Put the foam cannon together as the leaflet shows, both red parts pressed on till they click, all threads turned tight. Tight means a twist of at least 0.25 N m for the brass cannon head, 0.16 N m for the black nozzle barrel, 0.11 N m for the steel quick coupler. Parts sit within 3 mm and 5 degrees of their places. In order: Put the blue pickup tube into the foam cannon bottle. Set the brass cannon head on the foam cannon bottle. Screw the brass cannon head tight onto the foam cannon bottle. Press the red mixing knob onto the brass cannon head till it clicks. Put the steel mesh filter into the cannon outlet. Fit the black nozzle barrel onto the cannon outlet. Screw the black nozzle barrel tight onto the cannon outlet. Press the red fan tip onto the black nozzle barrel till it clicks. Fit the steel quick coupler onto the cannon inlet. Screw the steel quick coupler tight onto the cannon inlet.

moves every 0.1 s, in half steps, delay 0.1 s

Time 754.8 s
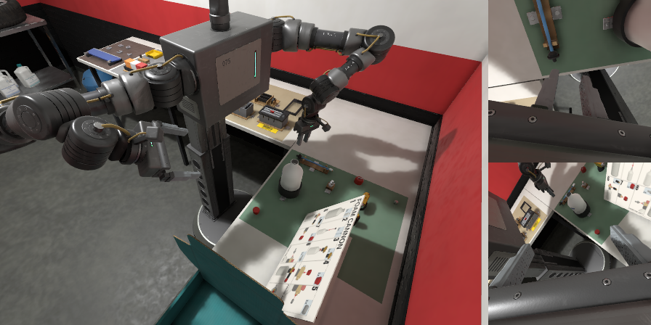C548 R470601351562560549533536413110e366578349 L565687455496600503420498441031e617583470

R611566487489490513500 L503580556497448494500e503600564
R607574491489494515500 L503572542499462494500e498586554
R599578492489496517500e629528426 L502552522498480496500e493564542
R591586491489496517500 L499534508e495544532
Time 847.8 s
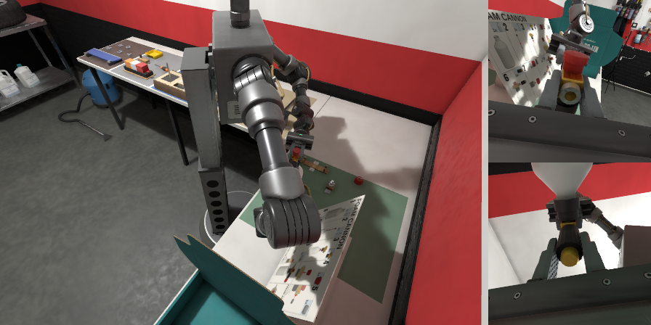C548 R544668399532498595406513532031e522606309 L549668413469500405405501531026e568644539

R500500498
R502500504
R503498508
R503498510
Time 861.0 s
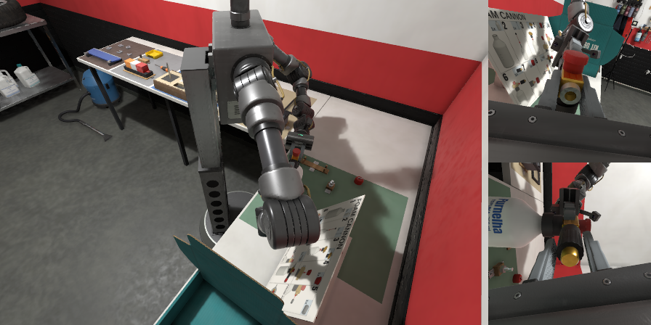C548 R545668401531498595464407510038e522607309 L549668412468501405405500532026e569644539

R498498502462502380500
R500498500463504387488
R500500502476502426500e508504503
R500500502491500469500
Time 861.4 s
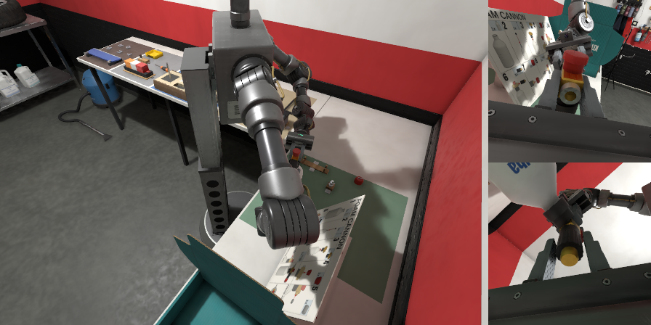C548 R545668401532498595410468530032e522606309 L549668412468501405405500532026e569644539

hold
R500500500501500508500
R500500502514500547500
R500500502529498589500
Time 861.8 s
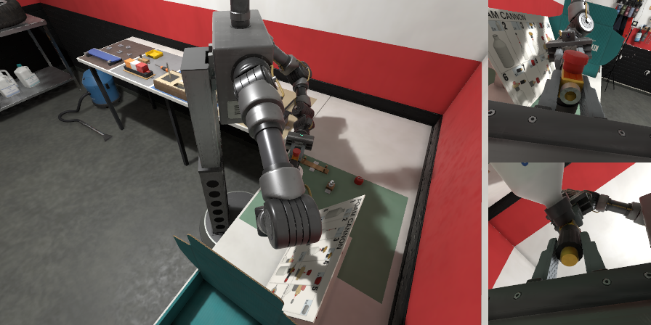C548 R545668401531499595413459528031e523606309 L549668412468500405405500532026e569644539

R500500500537498613500
R500500500538498618500
R500500502538498620500
R500500502538498620500
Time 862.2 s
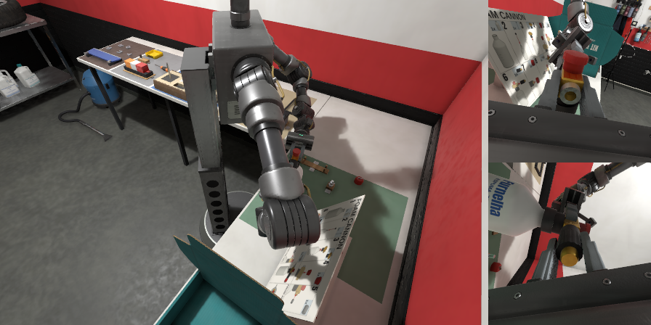C548 R545668401530498595471405507031e522607309 L549668412468500405405500532026e569644539

R500500502538500620500
R500500500536500619500
R500502500538498622500e504500500
R500502500536498619500
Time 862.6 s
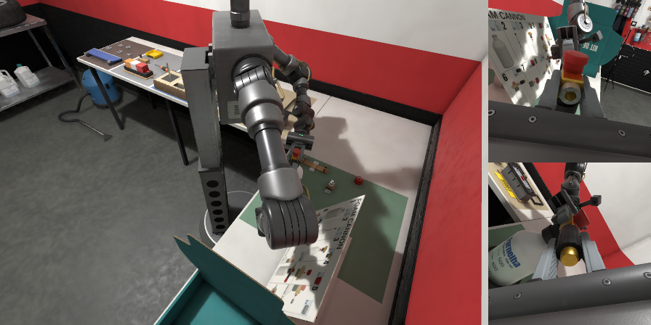C548 R545668401531497595541410484031e522607309 L549668412468500405405500532026e569644539

R500502502536498621500
R500500502536498619500
R498500502538498622500
R500500500538498622500
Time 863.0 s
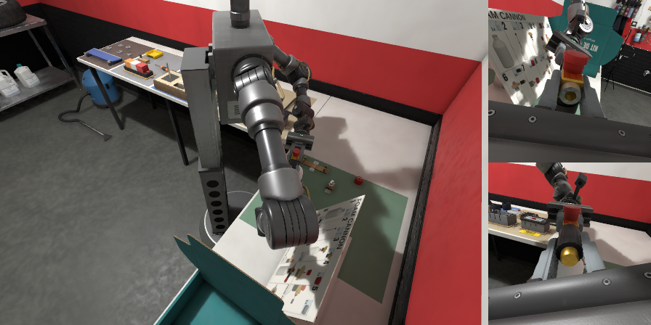C548 R545668401531497595594486469031e521607309 L549668412468500405405500532026e569644539

R500500500538498622500
R500500500536498619500
R500500502538498620500e502500500
R500500502538498620500
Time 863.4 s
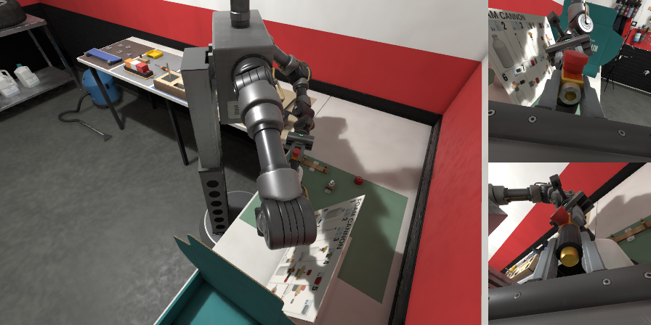C548 R545668401531497595570568479031e521607309 L549668412468500405405500532026e569644538

R500500502536498617500
R500500500536498619500
R500500500538498622500
R500500500536498619500
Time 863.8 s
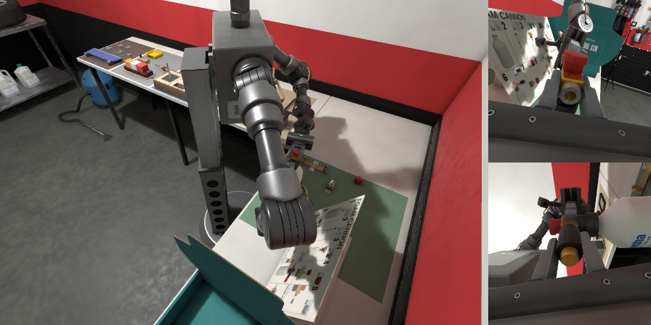C548 R545668401531497595497600504031e521607309 L549668412468500405405500532026e569644539

R500500500536498619500
R500500500535498613500e504498500
R500500502522500574500
R500500502507500531500
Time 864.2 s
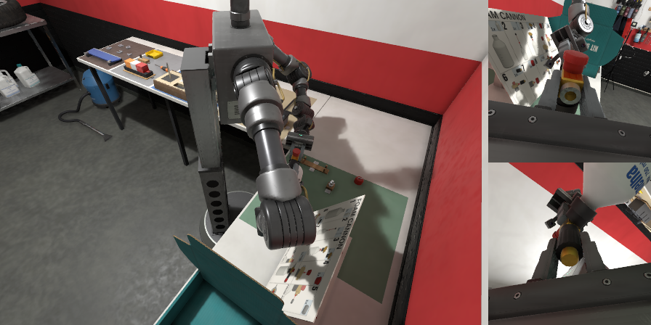C548 R545668401532497595433570524031e521607309 L549668412468500405405500532026e569644539

hold
R500500500498500502500
hold
hold
R500500500498500500510
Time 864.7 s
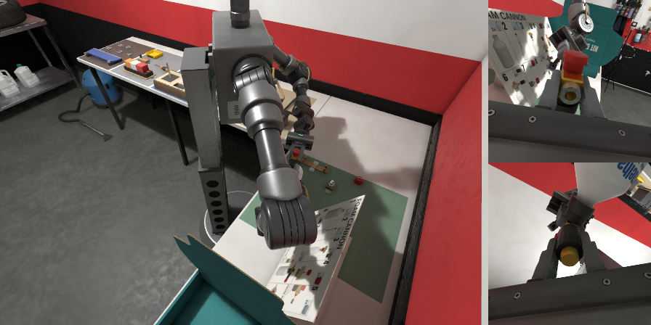C548 R545668401532498595431568525031e521607309 L549668412469500405405500531026e569644539

R500500502498500500507
hold
hold
R498500500492502475500
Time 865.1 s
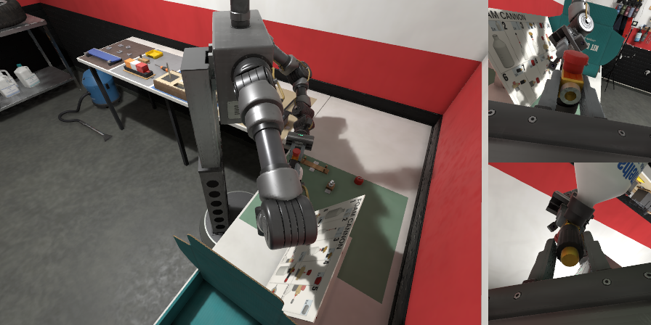C548 R545668401532498595431568524038e521607309 L549668412469501405405500531026e569644539

R498500500478502432500
R498500500466502397500
R500500502462502382500
R500500502462502382500
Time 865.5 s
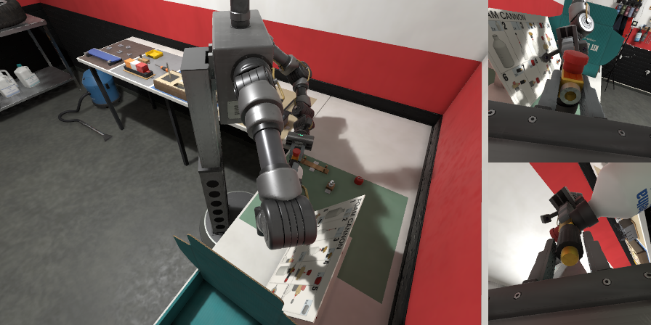C548 R545668401532498595474596511038e521607308 L549668412468501405405500532026e569644539

R500500502462502382500
R498500500460502380500
R498500500460502380500
R500500500462504380500e508500501
